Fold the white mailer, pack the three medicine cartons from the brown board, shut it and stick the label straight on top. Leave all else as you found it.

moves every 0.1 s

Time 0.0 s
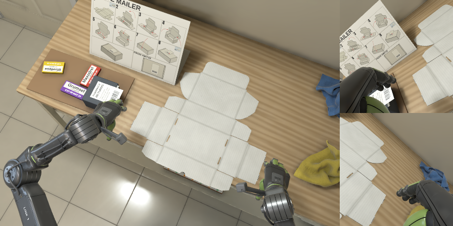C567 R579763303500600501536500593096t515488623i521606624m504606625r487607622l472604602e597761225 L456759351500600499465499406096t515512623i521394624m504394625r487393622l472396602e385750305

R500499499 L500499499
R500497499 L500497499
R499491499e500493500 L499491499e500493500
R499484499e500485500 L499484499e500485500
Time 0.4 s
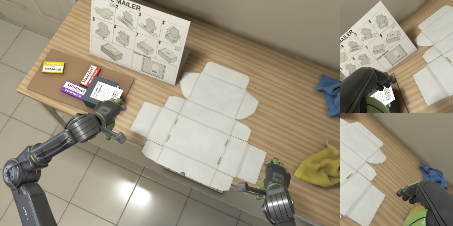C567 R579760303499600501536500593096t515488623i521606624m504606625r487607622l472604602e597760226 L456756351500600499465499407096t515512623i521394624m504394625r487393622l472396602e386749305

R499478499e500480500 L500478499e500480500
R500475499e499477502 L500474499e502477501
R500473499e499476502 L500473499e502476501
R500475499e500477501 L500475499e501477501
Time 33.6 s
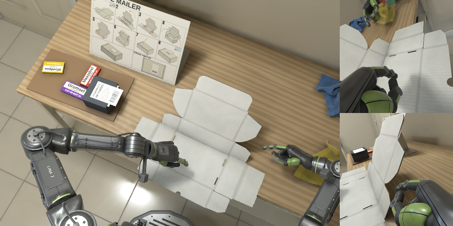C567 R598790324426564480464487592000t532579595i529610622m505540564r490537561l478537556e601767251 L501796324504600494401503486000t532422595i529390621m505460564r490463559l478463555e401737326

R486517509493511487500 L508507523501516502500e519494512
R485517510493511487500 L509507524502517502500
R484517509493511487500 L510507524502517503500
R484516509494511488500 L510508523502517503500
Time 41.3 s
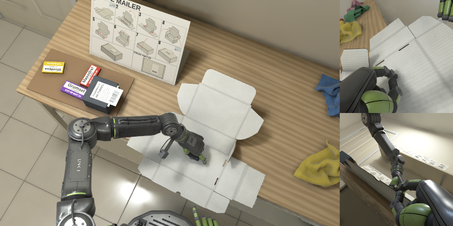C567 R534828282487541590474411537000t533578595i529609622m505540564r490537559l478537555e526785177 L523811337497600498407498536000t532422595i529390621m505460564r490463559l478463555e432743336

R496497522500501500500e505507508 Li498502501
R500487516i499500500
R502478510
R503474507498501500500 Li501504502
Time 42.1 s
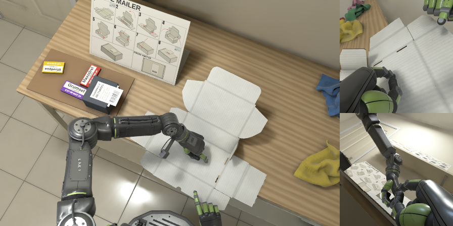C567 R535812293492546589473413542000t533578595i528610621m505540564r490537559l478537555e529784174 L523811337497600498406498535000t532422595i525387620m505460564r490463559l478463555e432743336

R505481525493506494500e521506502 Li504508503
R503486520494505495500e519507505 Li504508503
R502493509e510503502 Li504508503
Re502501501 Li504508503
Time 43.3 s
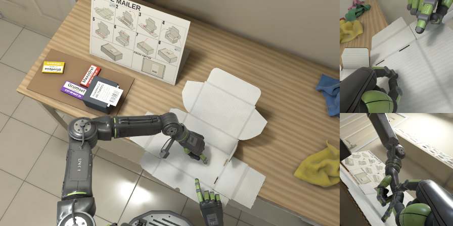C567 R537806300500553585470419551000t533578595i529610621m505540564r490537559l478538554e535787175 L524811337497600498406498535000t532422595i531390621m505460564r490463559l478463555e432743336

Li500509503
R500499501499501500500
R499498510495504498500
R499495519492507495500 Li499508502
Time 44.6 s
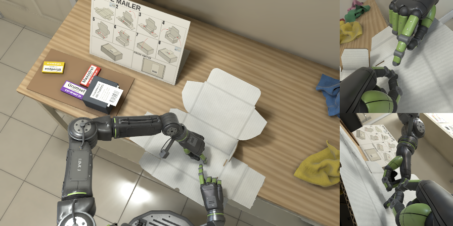C567 R541808312518568571468435569000t533578595i529610621m505540564r490537559l478538554e577789194 L524811337497600498406498535000t532422595i529391621m505460564r490463559l478463555e432743336

Li498507502
hold
R500499501
Li497507503
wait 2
R493490485501497502500
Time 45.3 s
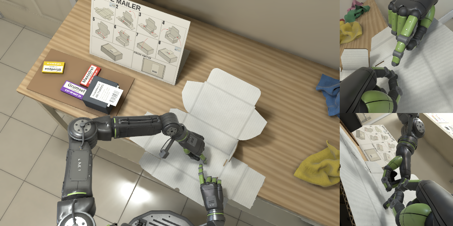C567 R541808312518567572468435569000t533578595i529610621m505540564r490537559l478538554e577789194 L523811337497600498407498536000t532422595i529391622m505460564r490463559l478463555e432743336

R487483469501494505500
R493490459500491506500e509476462
R503499457498490506500e506470456 Li498506502
R515505459497492504500
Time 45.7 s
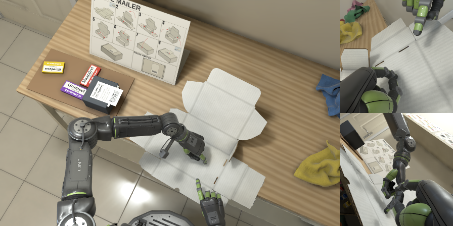C567 R538804299506568573466433566000t533578595i529610621m505540564r490537559l478538554e580779179 L523811337497600498407498536000t532422595i529391622m505460564r490463559l478463555e432744336

R525507462498494502500
R531507464497497501500
R535507466497499499500e462478464
R539509473
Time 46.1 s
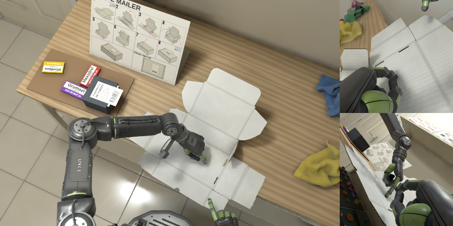C567 R551807279498572570462435566000t533578595i529610621m505540564r490537559l478538554e567767159 L523811337497600498407498536000t532422595i528391622m505460564r490463559l478463555e432743336

R539512481
R525508490
R509502498
hold
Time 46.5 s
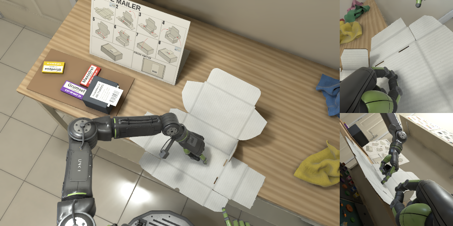C567 R562810274499571570462435566000t533578595i529610621m505540564r490537559l478538554e560767156 L523811337497600498407498536000t532422595i528391622m505460564r490463559l478463555e432743336

Li499505502
hold
R500500501
R500501501 Li499505501
R500501502
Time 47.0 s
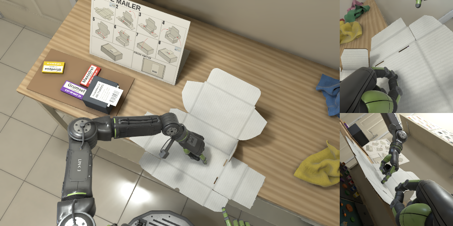C567 R562811274499572570462435566000t533578595i529610621m505540564r490537559l478538554e560767157 L523811337497600498407498536000t532422595i529390622m505460564r490463559l478463555e432743336

hold
R500500501
Li499506502
hold
R505499499496497500500
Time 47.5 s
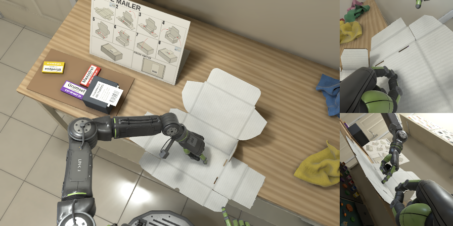C567 R562811274499572569461436566000t533578595i529610621m505540564r490537559l478538554e560767157 L523811337497600498407498535000t532422595i529390621m505460564r490463559l478463555e432743336

R515498496491492500500
R521497495488488501500e569468510
R522497497487486501500e569465518 Li499507503
R520498500486486501500
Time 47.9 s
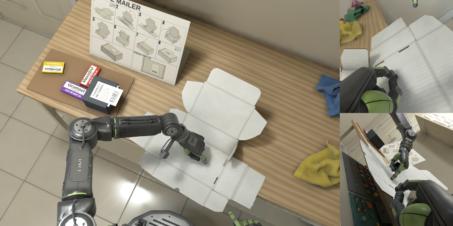C567 R570810272486583554449447568000t533578595i529610621m505540564r490537559l478538554e586755161 L524811337497600498407498535000t532422595i529391622m505460564r490463559l478463555e432743336

R518499502486487500500
R516501504487487500500 Li499505502
R514502506487486501500
R512506509488487501500
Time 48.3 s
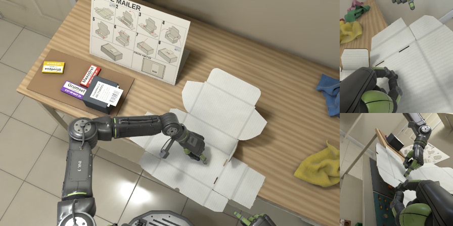C567 R576811274476592532436460565000t533578595i529610621m505540564r490537559l478538554e606744176 L523811337497600498407498535000t532422595i529391622m505460564r490463559l478463555e432743336

R511511511491490500500
R511514512494494500500
R510516514497497500500 Li498505501
R508513516
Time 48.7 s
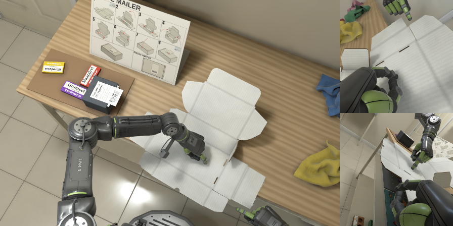C567 R581818279474594523431465563000t533578595i529610621m505540564r490537559l478538554e612748187 L524811337497600498407498536000t532422595i529391621m505460564r490463559l478463555e432743336

R507506515 Li498504501
R507501514500500499500
R507500514 Li498505502
R507499513i498500500
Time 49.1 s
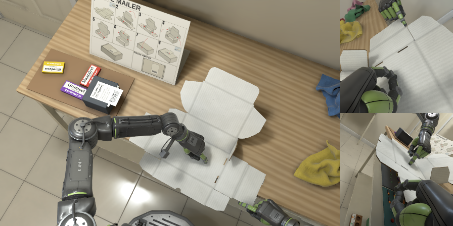C567 R585819285474594523430465563000t533578595i531609622m505540564r490537559l478538554e611754192 L524811337497600498406498535000t532422595i527390621m505460564r490463559l478463555e432743336

Li500505502
R498498499
R491496488i497501499 Li501505502
R486495479502502501500i498502499
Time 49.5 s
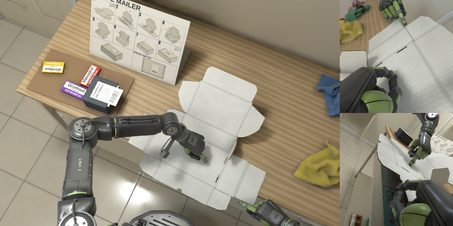C567 R583818282474594523431465563000t533578595i528609621m505540564r490537559l478538554e611753191 L524811337497600498406498535000t532422595i527390621m505460564r490463559l478463555e432743336

R482497475507504503500i500501500 Li502505502
R480499475511506504500i501500500
R479500477513508504500
R478502478513509504500
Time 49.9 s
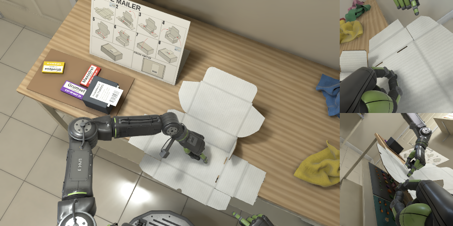C567 R575818272472587541439451562000t533578595i529610621m505540564r490537559l478538554e602753176 L524811337497600498406498535000t532422595i528390621m505460564r490463559l478463555e432743336

R474505481514509505500
R469506485514508505500 Li502506502
R464507491514508505500e442527479
R461508497514508505500e441527487
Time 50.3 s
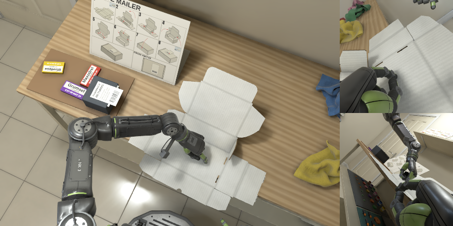C567 R561821267473573562452434557000t533578595i529610621m505540564r490537559l478538554e578764162 L524811337497600498406498535000t532422595i528390621m505460564r490463559l478463555e432743336

R462509504514508505500e441528496 Li502506502
R465510510514508505500e443528505
R467512515515509505500e447527513
R469514517515509505500e446527521 Li502506502
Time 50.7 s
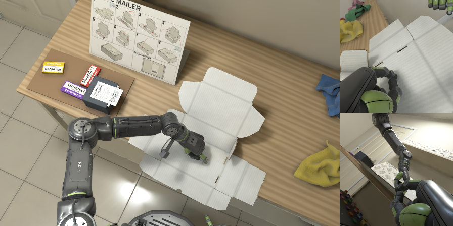C567 R546826272478555580464419546000t533578595i529610621m505540564r490537559l478538554e552777163 L524811337497600498406498535000t532422595i528390621m505460564r490463559l478463555e432743336

R470516518514508505500e445526528
R470516519513507504500e451522531 Li502506502
R480510513508505503500
R493503504
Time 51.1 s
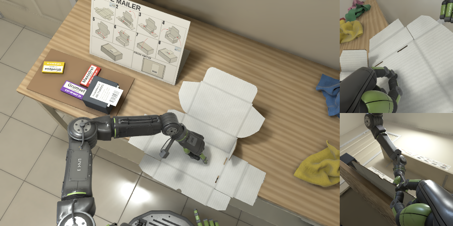C567 R536831278483541590473411536000t533578595i529610621m505540564r490537559l478538554e532786175 L523811337497600498406498535000t532422595i529389621m505460564r490463559l478463555e432743336

hold
hold
Li501507502
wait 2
R501499499
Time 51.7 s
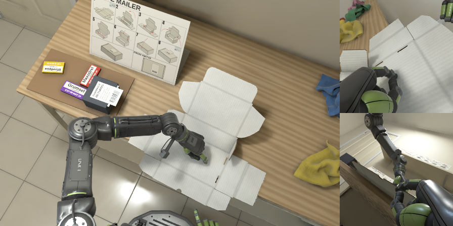C567 R536831278483541589473411536000t533578595i529610621m505540564r490537559l478538554e532786175 L524811337497600498406498535000t532422595i529390621m505460564r490463559l478463555e432743336

Li501508503
hold
hold
R494502514500503500500
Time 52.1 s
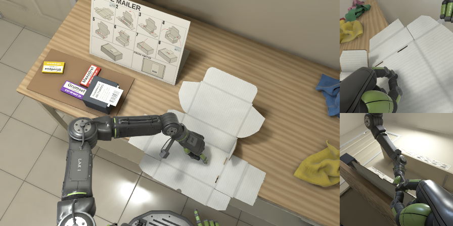C567 R536831278483542589473411536000t533578595i529610621m505540564r490537559l478538554e532786174 L524811337497600498406498535000t532422595i529390621m505460564r490463559l478463555e432743336

R489503528500505500500
R492501531500504500500
R497497526
R498488515
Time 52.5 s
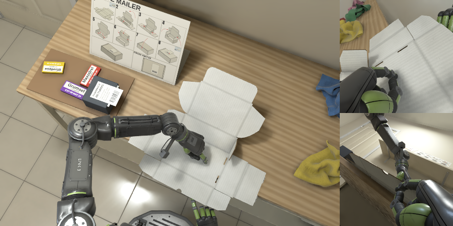C567 R533831290487541590475411538000t533578595i529610621m505540564r490537559l478538554e528789182 L524811337497600498406498535000t532422595i529390621m505460564r490463559l478463555e432743336

R499479504e501495492
R500476499e502492487
R501474500500501500500e501493488
R502473503500502499500
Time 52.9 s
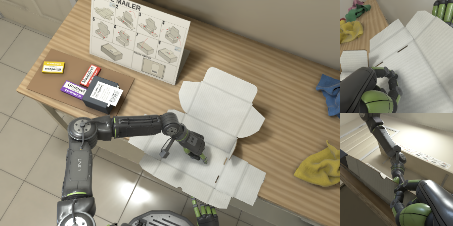C567 R533820291489542590474411538000t533578595i529604623m505540564r490537559l478538554e528787178 L524811337497600498406498535000t532422595i529390621m505460564r490463559l478463555e432743336

R505472506498502498500 Li500508502
R507473511497503497500
R509475517495504497500i499508498 L497508498
R507479523494505496500e518505502
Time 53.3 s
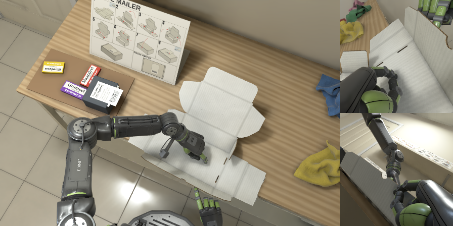C567 R536810297495549587472416545000t533578595i529603623m505540564r490537559l478538554e531786175 L524810337497600498406498535000t532422595i528390621m505460564r490463559l478463555e432743336

R504484525494506495500i498510497
R503491516496504497500i498511496
Ri498510496 Li501508503
Ri498508497
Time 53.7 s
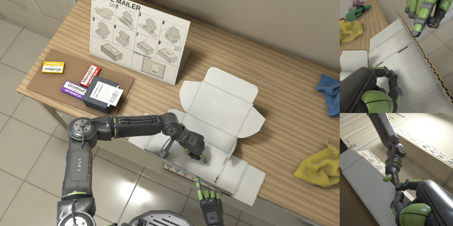C567 R537807302501552585470419550000t533578595i529612621m505540564r490537559l478538554e537788177 L523811337497600498406498535000t532422595i528391621m505460564r490463559l478463555e432743336

Li502508503
Ri499502499 Li502507502
Ri501495502
R500501501499501500500i501494503
